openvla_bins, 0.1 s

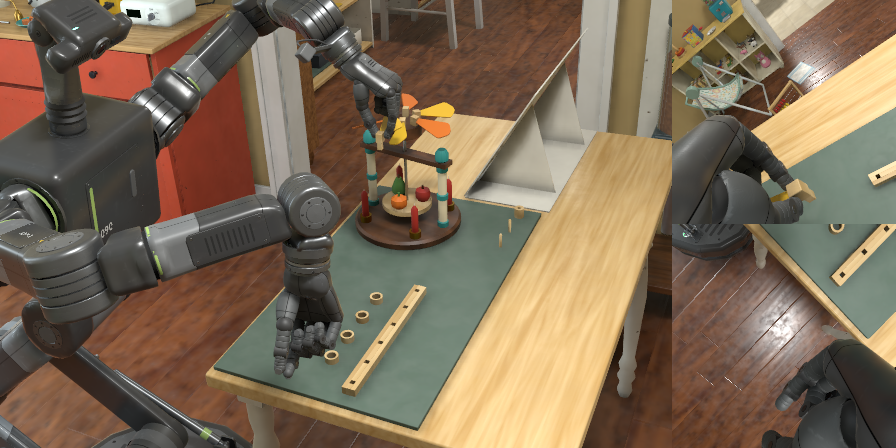R -67 189 1131, -24 94 -26, 27 32 91, 10, tips 15 29 124, 15 64 125, 6 43 74, -10 40 66, -21 39 59. L 80 -166 1517, 11 88 47, -91 -11 40, 0, tips 15 -37 124, 16 -59 125, 7 -45 62, -11 -43 56, -22 -42 51. Base. Camera 955, -8 -85 -52

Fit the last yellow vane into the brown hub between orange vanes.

128 128 128 128 128 128 26 128 128 128 128 128 128 128 128 128 128 128 128 128 128 128 129 114 133 125 110 119 0 128 128 128 128 128 128 128 128 128 128 128 128 128 128 128 128 128 128
